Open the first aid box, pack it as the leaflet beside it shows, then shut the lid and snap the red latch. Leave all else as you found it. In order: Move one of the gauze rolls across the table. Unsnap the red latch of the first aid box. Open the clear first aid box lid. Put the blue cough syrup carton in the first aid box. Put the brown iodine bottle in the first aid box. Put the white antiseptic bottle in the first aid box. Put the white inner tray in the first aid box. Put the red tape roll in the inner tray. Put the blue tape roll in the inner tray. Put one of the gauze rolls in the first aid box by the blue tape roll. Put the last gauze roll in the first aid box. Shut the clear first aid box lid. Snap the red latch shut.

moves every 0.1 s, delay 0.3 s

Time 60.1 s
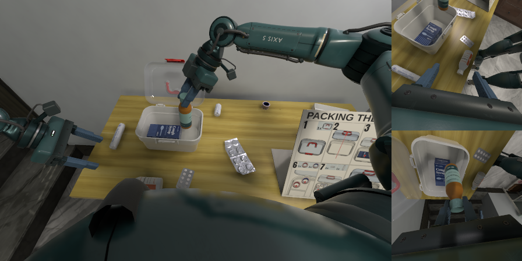C551 R490590350448584483532500405028e585541325 L432606315565575513521499402080e383581235 E481551

R503527499
R503537499
R502538499
R501539499
R500536499
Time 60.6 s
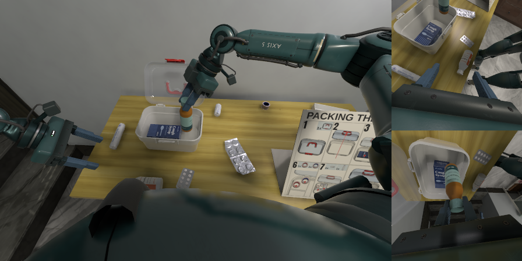C551 R491597350448584482531499405028e585545325 L432606315565575513521499402080e383581235 E481551

R500529500
R500522500
R500517500
R500514500
R500508500
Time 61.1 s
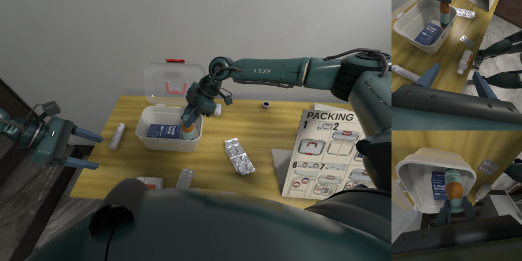C551 R491616350448584483531499405028e583553324 L432606315565575513521499402080e383581235 E481551

R500503500
hold
hold
R500501500500500500518
hold
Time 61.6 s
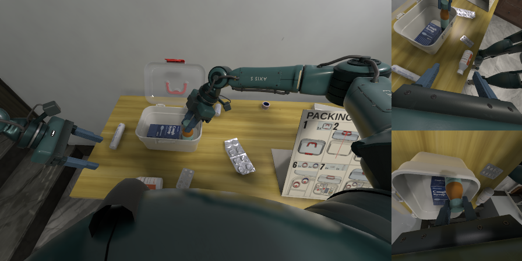C551 R491620350448584483530499405028e583555324 L432606315565575513521499402080e383581235 E481551

hold
hold
hold
hold
R503492501
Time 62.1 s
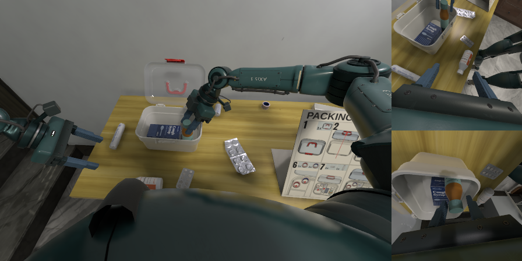C551 R491620350448584483530499405046e583555324 L432606315565575513521499402080e383581235 E481551

R507478503
R513469505501499500500
R519469505502496500500
R523476507505491499500
R526488508508487499500
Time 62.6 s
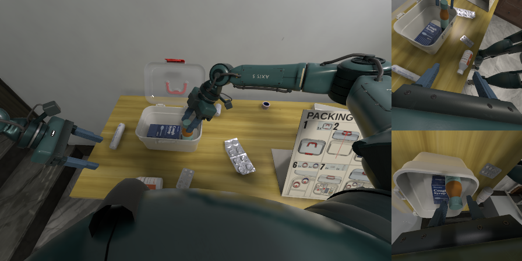C551 R494613351448584483531500405046e586551323 L432606315565575513521499402080e383581235 E481551

R528497508509484498534
R530500509510483498500
R529499509510483498500
R530500509510483498500
R529500509510483499500
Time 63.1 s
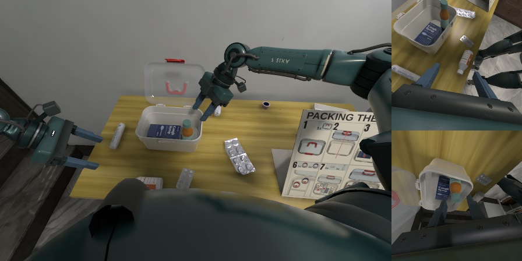C551 R506606354453587483550510414056e593547320 L432606315565575513521499402080e383581235 E481551

R529500509510484499500
R529500508510484498500
R529500509510483498500e511493492
R529500509510483498500
R529500509510484498500
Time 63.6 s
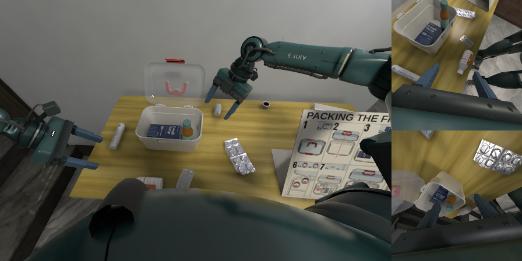C551 R522606358460591487573523435080e599546316 L432606315565575513521499402080e383581235 E481551

R529501508510484498500
R529500509510483498500
R528500509510483498500
R528500509510483499500
R529500509510484499500
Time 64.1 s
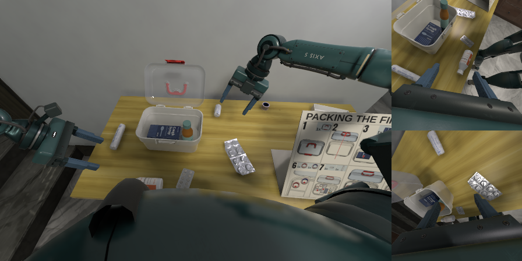C551 R537607363466594493589530465080e605545311 L432607315565575513521499402080e383582235 E481551

R529500509510484498500
R528501509510483498500
R528501509510483498500
R528500509510483499500 L501511497500503497474
R529500509510484499500 L503531492500507493500
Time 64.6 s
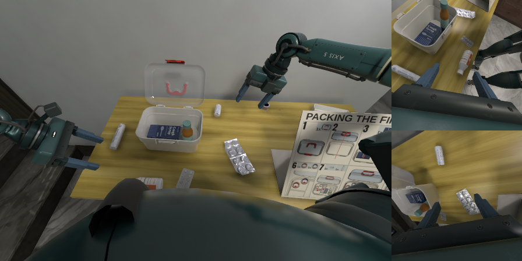C551 R552607368470595501595530499080e611544306 L432607315565575513521499402080e383582235 E481551

R528500508510484498500 L504547489500510489500
R528501508510483498500 L505551489501511487500
R528501509510483498500 L505551489501511486500
R528500509510483499500 L505551488501511486500
R528500509510483499500 L504540490502509490500
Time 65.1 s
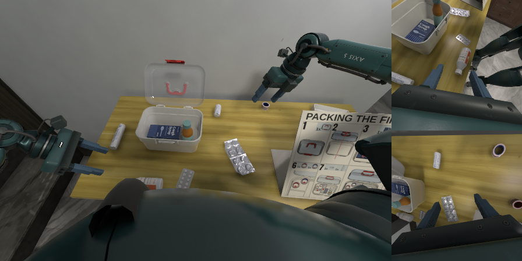C551 R567607372471595510591525533080e615543300 L433621312574567506510497401054e387588233 E481551

R528500509510483498500 L502520495502505495500
R527500509510484498500
R527500508510484498500
R528500509510483499500
R528500509510483499500
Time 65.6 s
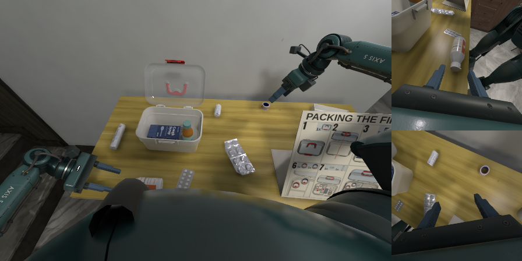C551 R581607377469593518577513563080e618543296 L435639307585553496495499400054e394593236 E481551

R521500507508487499500
R510500503504493499500
R502500501
hold
hold
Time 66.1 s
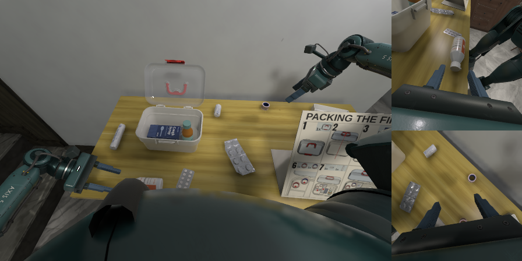C551 R594607381465591524558500582080e619543294 L435639307584553496496499400054e394593236 E481551

L507507501
L515515501
L518517501
L516513500
L514510500
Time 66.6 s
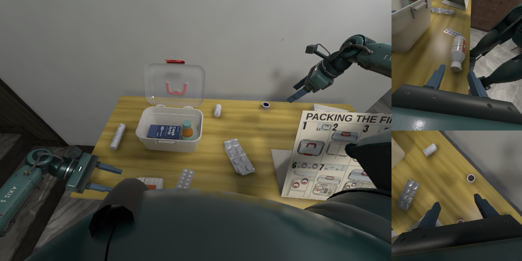C551 R594607381465591524557500582080e619543294 L438643307584553496495499400054e395594237 E481551

L512508499
L507504500
hold
hold
L500500500500499499460
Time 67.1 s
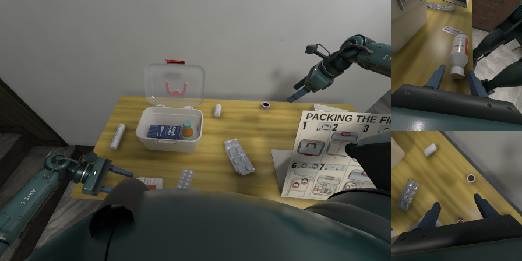C551 R594607381465591524557500582080e619543294 L444647307584553496495499400054e399597237 E481551

L500500500500499499460
L500500500500500500460
L500500500500500500460
L500500500500500500465
hold
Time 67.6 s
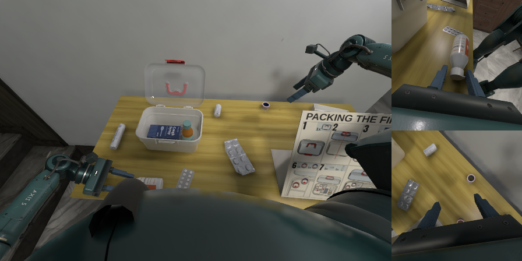C551 R594607381465591524557500582080e619543294 L444647307585553496496499400035e399597237 E481551

hold
hold
L500485500
L500468500501501501500
L500458503505504504500
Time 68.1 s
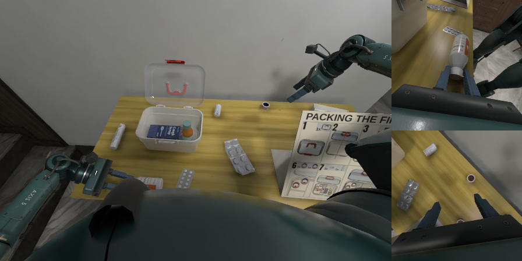C551 R594607381465591524557500582080e619543294 L444647308585553496496499400031e399597237 E481551

L500458505508508506500e489490504
L500461507510510508500
L500464508511511509500
L500465508511512510500
L500465509512512510500
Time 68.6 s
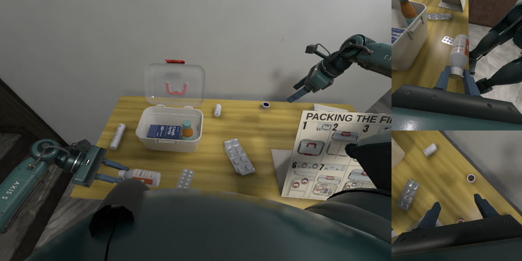C551 R594607381465591524557500582080e619543294 L444628309579561495487509401031e393592237 E481551

L501466510512512510500
L503468512512512509500
L506470516512512509500
L508472520512512509500
L510474523512511510500
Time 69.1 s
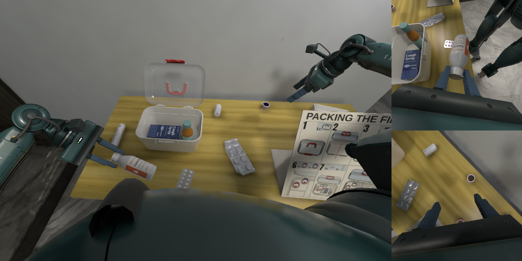C551 R594607381465591524557500582080e619543294 L445610314565576494463524410031e390584247 E481551

L511477525512511510500
L513478528512511510500
L513478528512512510500
L514479528512512510500
L515480528512511510500
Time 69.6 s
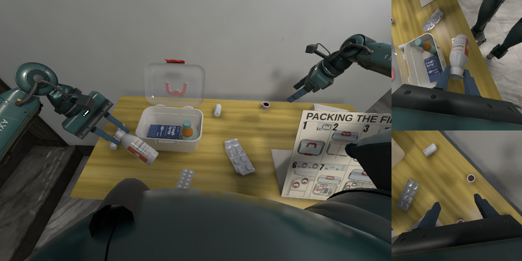C551 R594607381466591524557500582080e619543294 L450597327549587499440533427031e394575263 E481551

L517484528512511510500
L519488528512511510500
L522492528512512509500
L524495529512512509500e525489520
L524497528513512510500
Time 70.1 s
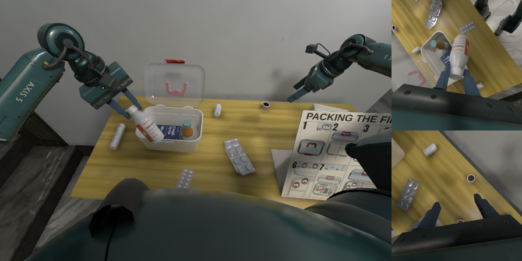C551 R594607381466591524557500582080e619543294 L458588341532594510420533449031e403565277 E481551

L525498528513511510500
L526498526512511510500
L527499524512511510500
L528500521513512510500
L529501517513512510500
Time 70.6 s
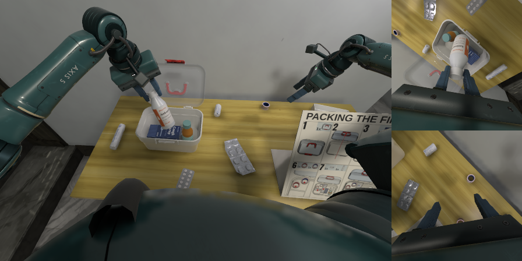C551 R594607381466591524557500582080e619543294 L471587356519595526407525475031e416559287 E481551

L530502513512512510500
L532503511512512510500
L532503510512511510500e523500505
L530503509511510509500
L519502505507507506500
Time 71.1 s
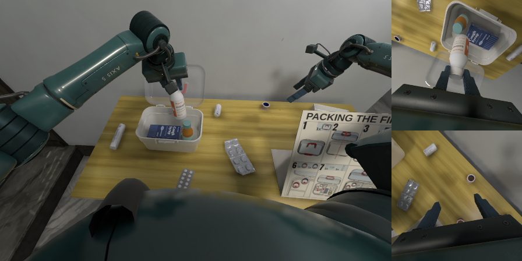C551 R594607381466591524557500582080e619543294 L487587365509590543400510500031e428555291 E481551

L507500502503503502500
hold
hold
hold
L500516500
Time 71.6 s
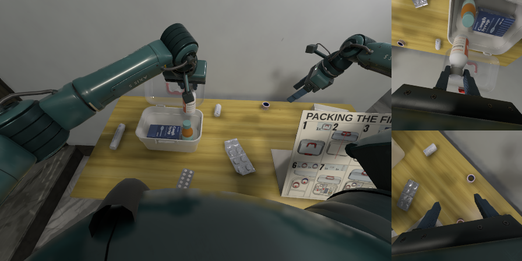C551 R594607381465591524557500582080e619543294 L495588367506585552401500511031e434554292 E481551

L499532500500501499500
L498543500
L499543500
L500545500
L500543500e506522493
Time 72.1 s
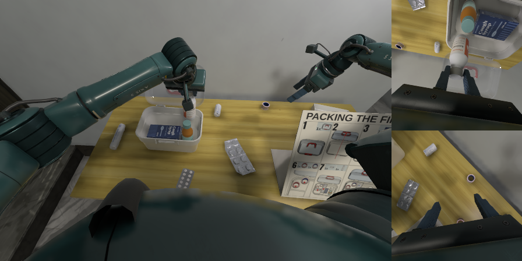C551 R594607381465591524557500582080e619543294 L495599367507585552401501511031e433560291 E481551

L500536499
L500526499
L500518500
L501514499
L500508499
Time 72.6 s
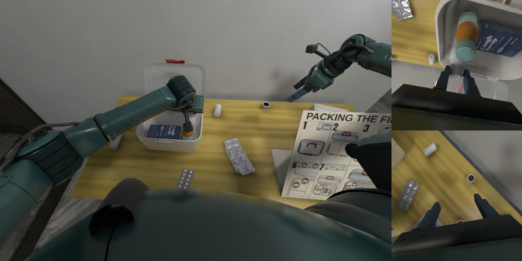C551 R594607381465591524557500582080e619543294 L495619367507585552401501511031e435569288 E481551

hold
hold
L500503500
hold
L500500500500500500500
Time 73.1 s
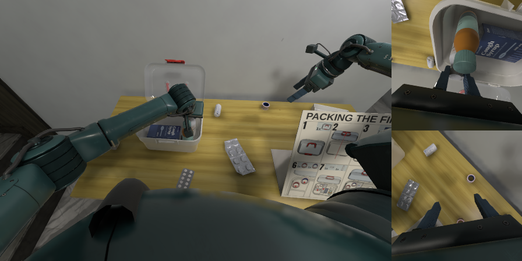C551 R594607381465591524557500582080e619543294 L495622367507585553401501512031e436570287 E481551

hold
hold
hold
L500500500500500500515
hold
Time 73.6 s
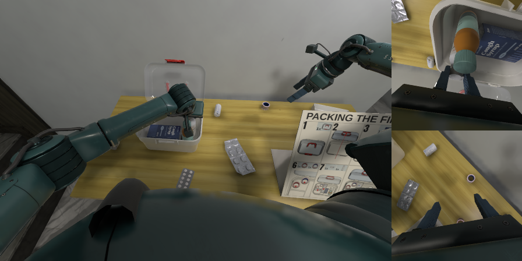C551 R594607381465591524557500582080e619543294 L495622367507585553401501512031e436570287 E481551

hold
hold
hold
L499490496
L499477491499499500500
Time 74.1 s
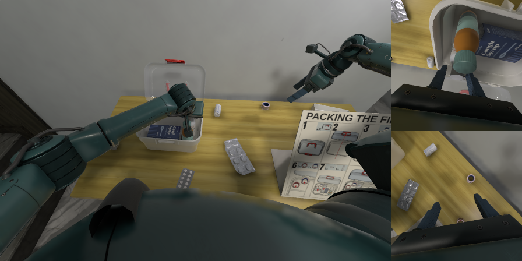C551 R594607381465591524557500582080e619543294 L495622367507585553401501512046e436570287 E481551

L495469488499498499500
L491470485499495497500
L484478484498491494500
L478489482497487491534
L475496482496485489500e473512486
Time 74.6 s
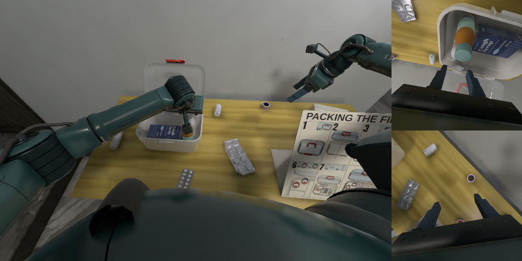C551 R594607381465591524557500582080e619543294 L493611362507585552400503508046e429567288 E481551

L474498483496484489500e476514485
L475497484496484489500
L475497483497485490500
L475498483497485490500
L474497483497484489500
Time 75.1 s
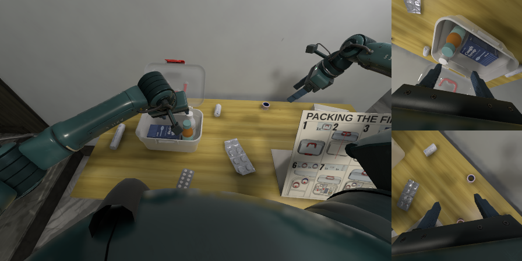C551 R594607381465591524557500582080e619543294 L480608353510587549404521481079e416571281 E481551

L475497483496484489500
L475497484496485489500
L475497484497485489500
L475497483497485490500e482510477
L475497483497484490500
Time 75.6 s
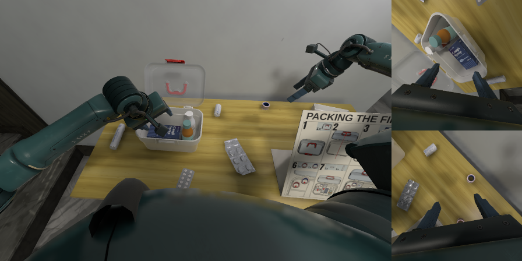C551 R594607381465591524557500582080e619543294 L467606344513587547419537455080e404576272 E481551

L475498483496484489500
L475497484496485489500
L475497484497485489500
L475497484497485490500
L475497484496485490500
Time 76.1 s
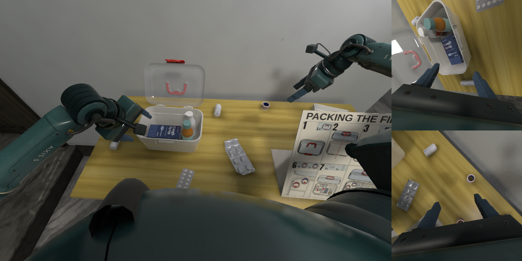C551 R594607381465591524557500582080e619543294 L454604336517587546444547432080e394580259 E481551

L475496484496484489500
L475497483497484489500
L475497483497485489500
L475496484497485490500e488499471
L475496484496485490500e489498472
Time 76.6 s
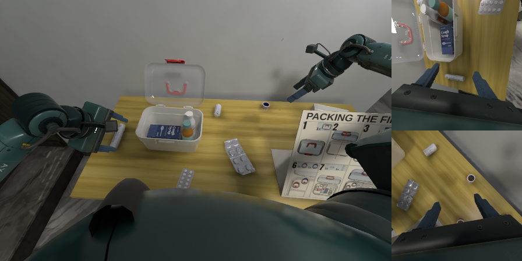C551 R594607381465591524557500582080e619543294 L441602327521586547475551418080e386580245 E481551

L475497484496484489500
L475497484497484489500
L475496483497485489500
L476496483497485489500
L476496483497485489500
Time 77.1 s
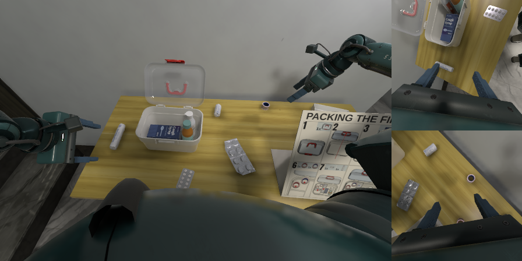C551 R594607381465591524557500582080e619543294 L427601318524584548509547412080e379578229 E481551

L476497482496485490500
L475496482496485490500
L476496482497484489500
L476496482497484489500
L477496481496484489500
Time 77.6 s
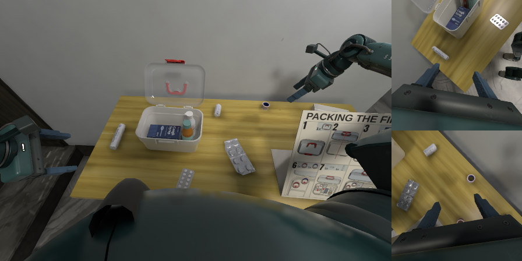C551 R594607381465591524557500582080e619543294 L414598309527582550541537417080e374570213 E481551

L477496481496485489500e494456471
L481497483497487491500e494441478
L487497487498491493500e494418492
L489497489498492494500e500416504
L486497489498490494500e506435503
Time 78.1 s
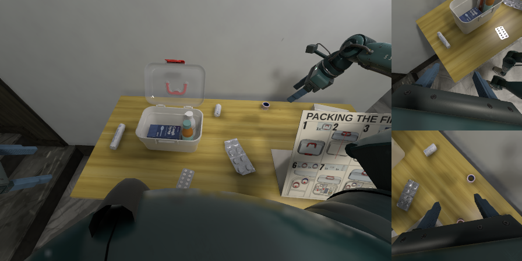C551 R594607381465591524557500582080e619543294 L402596299529579554570521432080e370548197 E481551

L482495485498487492500
L480494480497486490500
L478495478497485489500
L481495481497486490500
L490497489498492494500
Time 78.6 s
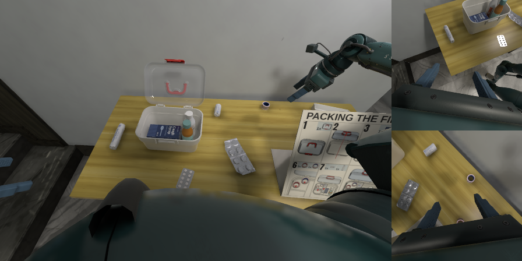C551 R594606381465591524557500582080e619543294 L395594292528578556583509445080e373517195 E481551

L497500497499497498500
L500501500
hold
hold
B499498501
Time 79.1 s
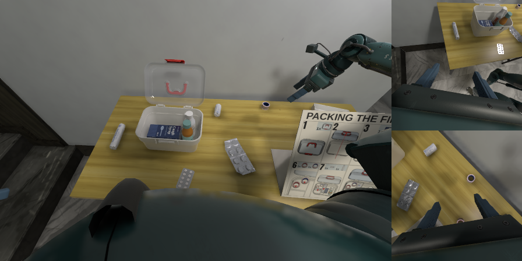C551 R594607381465591524557500582080e619543294 L389593287528577558590500457080e376513190 E481551

B496494502
B494490504
B492487505
B490484507
B487480508
B485476509
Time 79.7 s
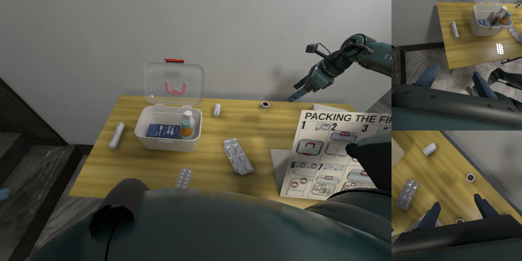C551 R594607381465591524557500582080e620543294 L389593287528577558590500456080e377513190 E481551

B484474510
B483471511
B481469512
B479466513
B478464514
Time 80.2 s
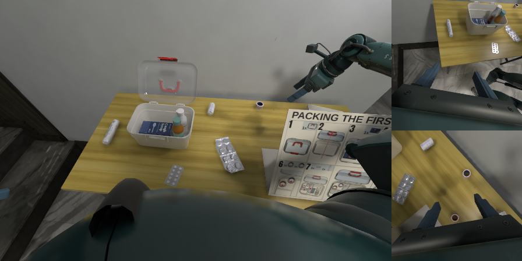C551 R594607381466591524557500582080e619543294 L390593287528577557590500457080e376513190 E481551

B477463515
B477462515
B476460515
B476459515
B475459516
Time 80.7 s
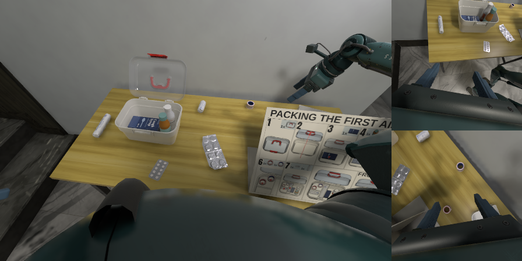C551 R594607381466591524557500582080e619543294 L390593287528577558590500457080e376513190 E481551

B475459516
B475460516
B476460516
B477461515
B477462514
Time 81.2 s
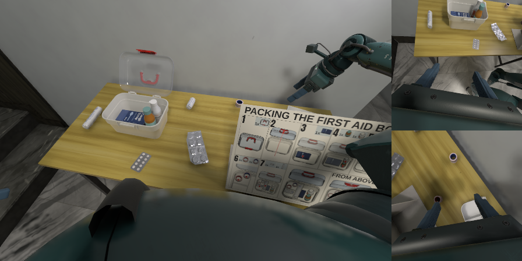C551 R594607381466591524557500582080e621543295 L390593287528577558590500457080e379513189 E481551

B478465514
B479467514
B481469513
B482470511
B484473510
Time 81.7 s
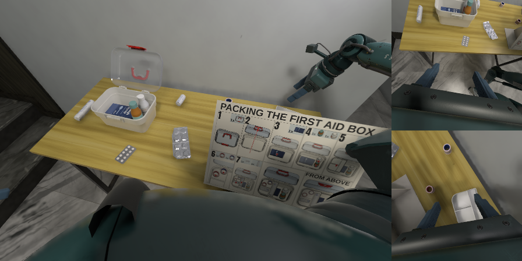C551 R594607381465591524557500582080e621543295 L389593287528577558590500457080e378513189 E481551

B486477509
B488480508
B490483506
B492487505
B494490504
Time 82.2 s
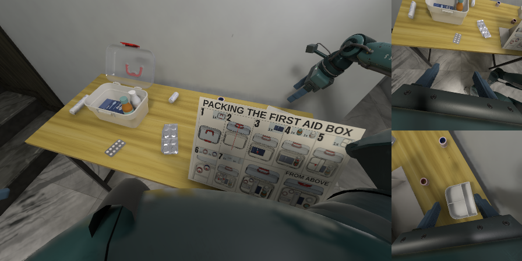C551 R594607381465591524557500582080e620543295 L389593287528577558590500457080e377513190 E481551

B496494503
hold
hold
hold
hold
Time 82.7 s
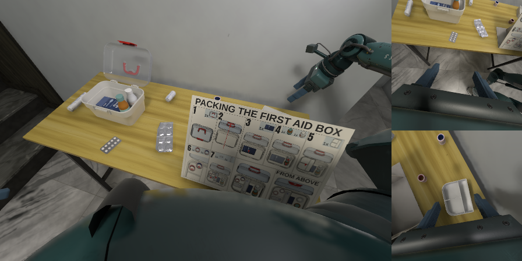C551 R594607381465591524557500582080e619543294 L389593287528577558590500457080e376513190 E481551

hold
Re500494501
hold
R500499501e499491502 Le500499501
Re500493502
